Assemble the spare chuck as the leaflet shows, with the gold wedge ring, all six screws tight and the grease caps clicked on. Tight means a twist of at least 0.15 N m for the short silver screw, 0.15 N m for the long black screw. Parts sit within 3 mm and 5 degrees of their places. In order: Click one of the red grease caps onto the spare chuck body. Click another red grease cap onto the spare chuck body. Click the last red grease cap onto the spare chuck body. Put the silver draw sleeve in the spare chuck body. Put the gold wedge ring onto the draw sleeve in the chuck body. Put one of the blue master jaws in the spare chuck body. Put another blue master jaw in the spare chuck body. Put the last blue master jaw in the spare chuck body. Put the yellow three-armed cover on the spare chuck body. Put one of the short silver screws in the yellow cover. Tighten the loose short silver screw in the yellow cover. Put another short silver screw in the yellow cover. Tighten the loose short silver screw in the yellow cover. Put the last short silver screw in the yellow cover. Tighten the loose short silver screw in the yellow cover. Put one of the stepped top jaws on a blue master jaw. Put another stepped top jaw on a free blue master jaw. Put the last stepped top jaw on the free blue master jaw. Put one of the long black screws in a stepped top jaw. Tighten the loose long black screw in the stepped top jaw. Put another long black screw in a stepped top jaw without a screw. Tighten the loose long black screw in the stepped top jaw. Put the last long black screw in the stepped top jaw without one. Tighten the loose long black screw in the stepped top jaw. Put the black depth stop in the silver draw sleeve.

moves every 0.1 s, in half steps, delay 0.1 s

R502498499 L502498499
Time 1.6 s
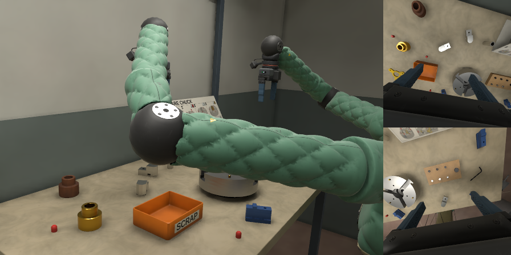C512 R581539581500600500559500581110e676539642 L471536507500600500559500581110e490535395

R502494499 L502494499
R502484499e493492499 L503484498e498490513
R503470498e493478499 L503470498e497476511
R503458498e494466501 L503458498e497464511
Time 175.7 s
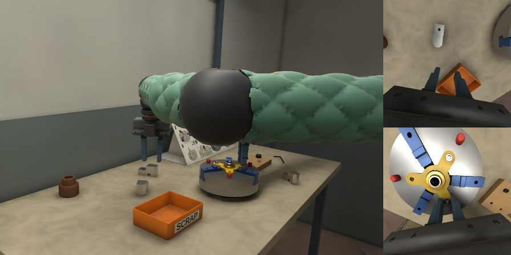C512 R550590524500600500473500596020e646524605 L474579486500600500599500489035e515516365

R503496501500472500500
R503496501500494500500
hold
hold
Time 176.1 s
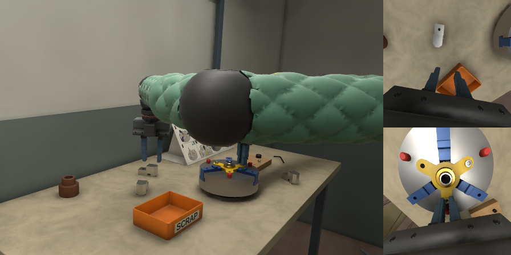C512 R550590524500600500444500583010e646522605 L474579486500600500599500489035e515516365

R503496501500546500500
R503496501500592500500
R503496501500606500500
R503496501500610500500
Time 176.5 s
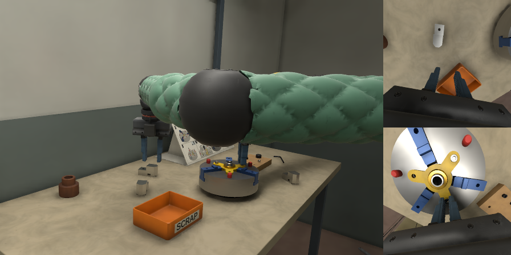C512 R550590524500600500484500599010e646523605 L474579486500600500599500489035e515516365

R503496501500608500500
R503496501500608500500
R503496501500610500500
R503496501500610500500
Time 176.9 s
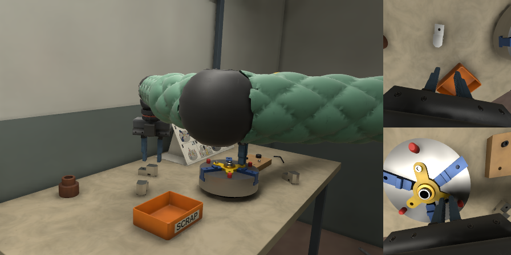C512 R550591524500600500560500580010e647526605 L474579486500600500599500489035e515516365

R503496501500610500500
R503496501500608500500e492510493
R503496501502606499500
R503496501502610499500
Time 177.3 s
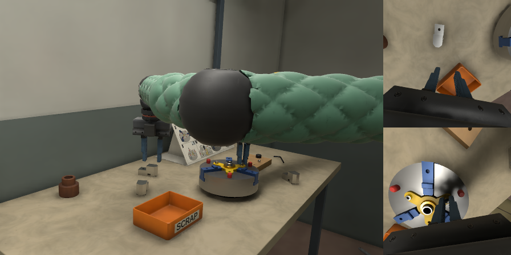C512 R550591524500600500600500510010e647528605 L474579486500600500599500489035e515516365

R503496501500608500500
R503496501501606502500
R503496501501608502500
R503496501500610500500
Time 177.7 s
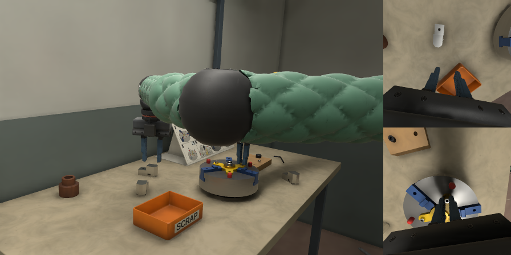C512 R550591524501600500576500435010e647530605 L474579486500600500599500489035e515516365

R503496501500610500500e495512496
R503496501500608500500
R503496501500608500500
R503496501500606500500
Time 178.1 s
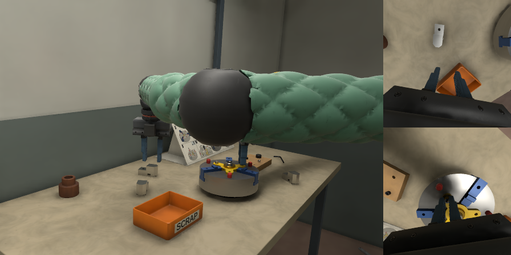C512 R550591524501600500504500400010e647532605 L474579486500600500599500489035e515516365

R503496501500610500500
R503496501500608500500
R503496501502608499500
R503496501502606499500
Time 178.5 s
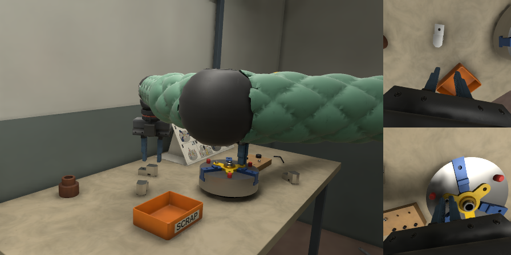C512 R550591523500600499429500429010e648536605 L474579486500600500599500489035e515516365

R503496501500606500500
R503496501500608500500
R503496501500608500500e493516492
R503496501500610500500
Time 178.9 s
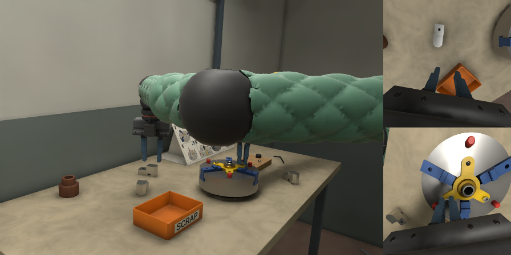C512 R550591523500600499400500502010e648541604 L474579486500600500599500489035e515516365

R503496501500588500515
R503496501500546500510
hold
hold
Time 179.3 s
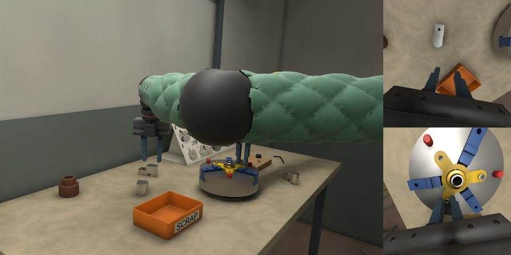C512 R550591524500600499414500551020e648543604 L474579486500600500599500489035e515516365

R503498501500478500500
R502498499500434500500
R502498499500400500500
R504498500500390500500
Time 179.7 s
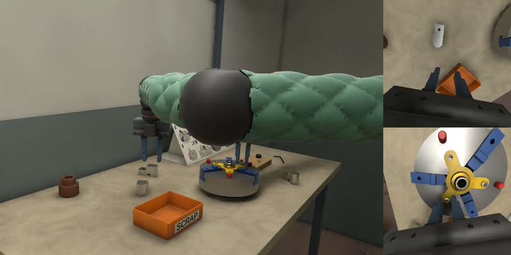C512 R550591524500600499402500521020e648542604 L474579486500600500599500489035e515516365

R504496500501388502500
R503496501501388502500e493480499
R503498501500386500500
R503496501500386500500
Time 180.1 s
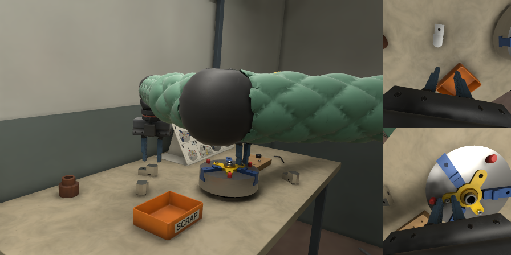C512 R550591524500600500420500441020e648538605 L474579486500600500599500489035e515516365

R504496500500390500500
R503496501500388500500
R503496501500388500500
R502496499498388501500
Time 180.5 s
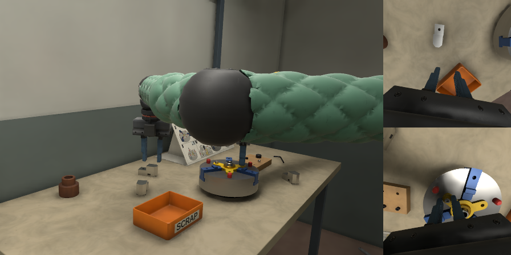C512 R550591524501600500490500401020e647534605 L474579486500600500599500489035e515516365

R502498499498386501500
R503498501500388500500
R504496500500390500500e491486496
R503496501500386500500
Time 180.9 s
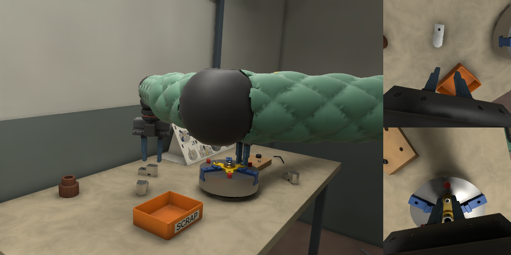C512 R550591524501600500568500426020e647532605 L474579486500600500599500489035e515516365

R503496501500388500500
R503498501500390500500
R503498501500394500500
R503498501500394500500
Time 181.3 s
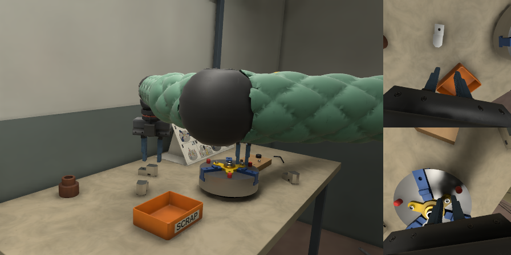C512 R550591524500600501600500501020e647528605 L474579486500600500599500489035e515516365

R502496499500394500500
R503496501500392500500
R503496501500404500480
R503496501500442500500
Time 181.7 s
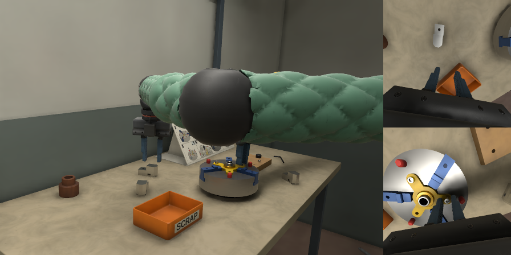C512 R550591524500600501570499571020e646526605 L474579486500600500599500489035e515516365

R503496498500480500500
hold
R504498500
hold
R504498500500510500500e493504495
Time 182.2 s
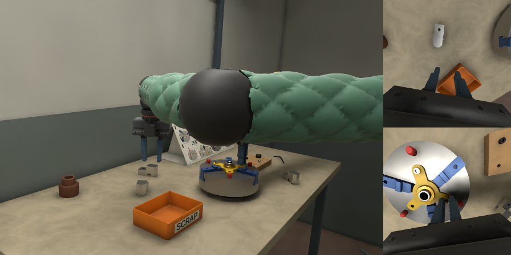C512 R550591524500600501557500582012e646526605 L474579486500600500599500489035e515516365

R504498500500550500500e493506495
R504498500500590500500
R504498500498610501500
R504498500498612501500
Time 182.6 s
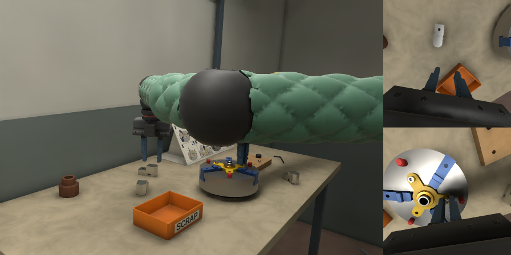C512 R550591524500600501581500558012e646526605 L474579486500600500599500489035e515516365

R503498501500608500500
R502498499500610500500e492514493
R502498499500610500500
R502498499500612500500
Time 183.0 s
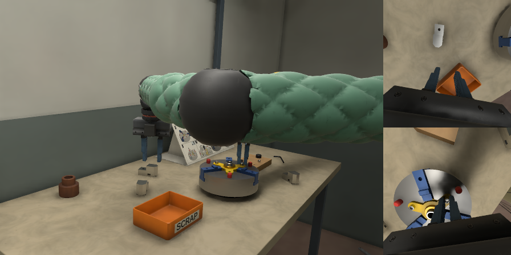C512 R550591524500600501598500480012e647529605 L474579486500600500599500489035e515516365

R502498499500612500500
R502498499498610501500
R502498499498610501500
R500498500500608500500e494516494
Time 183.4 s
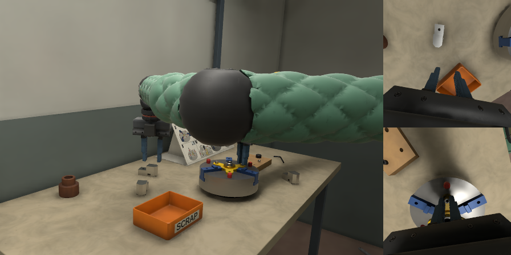C512 R551591524501600500550500414012e647532605 L474579486500600500599500489035e515516365

R501498502500610500500
R503498501500608500500
R504498500500610500500
R503498501500612500500
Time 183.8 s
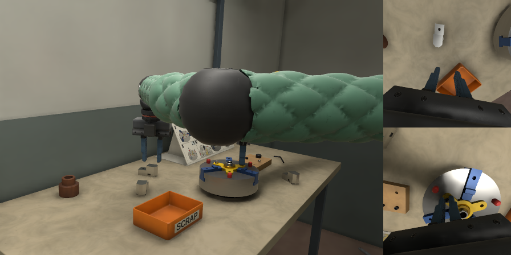C512 R550591524501600500473500404010e647534605 L474579486500600500599500489035e515516365

R503498501500612500500
R503498501500612500500e493520492
R503498501500612500500
R502498499500598500500
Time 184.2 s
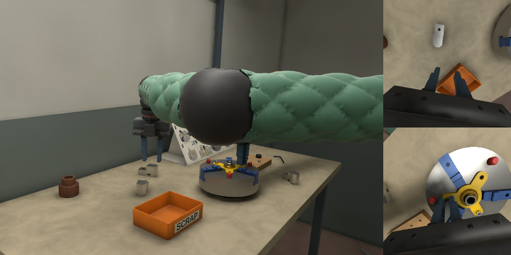C512 R550591524500600499410500456012e648538604 L474579486500600500599500489035e515516365

R503498498500558500500
R503498498500522500500
R502498499
hold
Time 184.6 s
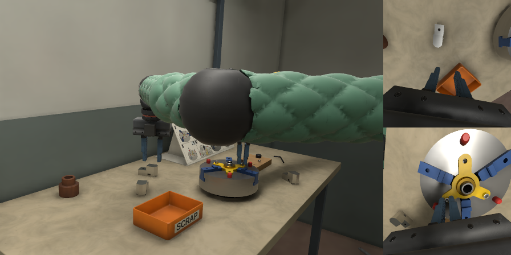C512 R550591524500600499400500500011e648540604 L474579486500600500599500489035e515516365

R502498499500508500500
R502498499500532500500
R502498499500558500500
R502498499500570500500
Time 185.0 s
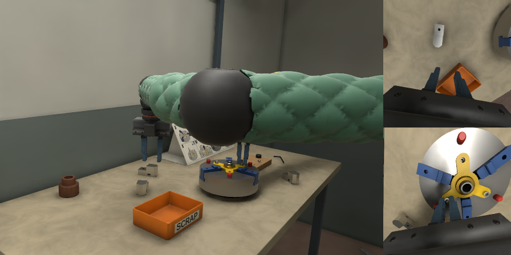C512 R550591524500600500400500510011e648541604 L474579486500600500599500489035e515516365

R503498501501564502500
R503498501501540502500
R503498501500514500500
hold
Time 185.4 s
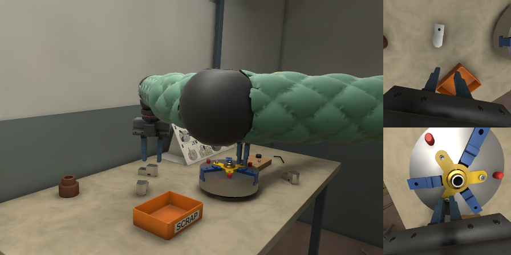C512 R550591524500600500413500549012e648543604 L474579486500600500599500489035e515516365

hold
R502498499500502500515
R502498499500502500508e494498497
hold
hold
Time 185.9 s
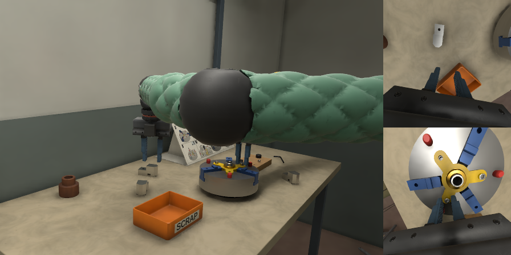C512 R550591524500600500414500551027e648543604 L474579486500600500599500489035e515516365

hold
hold
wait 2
R503484501
R505470504500494500504
